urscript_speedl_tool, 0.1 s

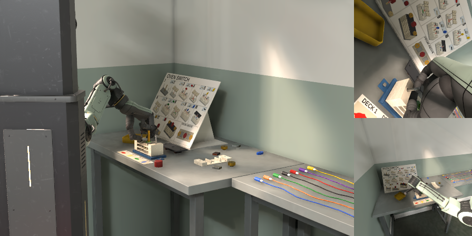R -128 494 2133, 24 92 -32, 84 -3 54, 11, tips 22 35 129, 24 76 131, 8 53 79, -14 51 70. Base. Camera 545, 0 19 98, 100 0 0

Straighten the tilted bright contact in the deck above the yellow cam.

speedl(in_tool([0.000, 0.000, 0.000, 0.00, 0.00, 0.00]), a=5)
rq_move(233)
set_thumb([-0.012, -0.017, 0.008])
set_index([-0.005, 0.025, 0.010])
set_middle([0.000, 0.000, 0.000])
set_ring([0.000, 0.000, 0.000])
set_base([0.000, 0.000, 0.00])
